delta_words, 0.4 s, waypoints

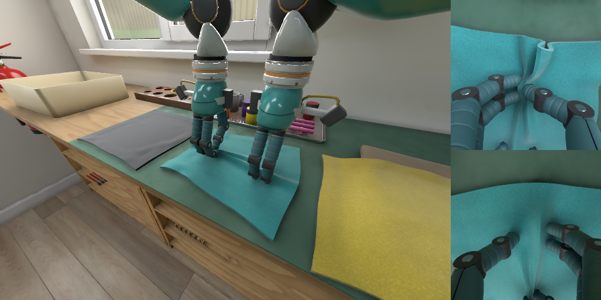R 82 192 227, -1 100 0, -49 0 -87, 32, tips 0 -16 146, 12 33 147, -12 32 147. L -26 195 288, 0 100 0, 50 0 87, 0, tips 0 4 139, 12 -14 144, -12 -13 144. Base. Head 25 35. Camera 211, 0 57 82, 100 0 0

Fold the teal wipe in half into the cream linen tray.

R right 1 down 4 tipaway 0 close 13t500510497i500494499m500494499 L down 3 away 1 tipaway 0 close 1t500482490i500520492m500519492 B500500500 E499500
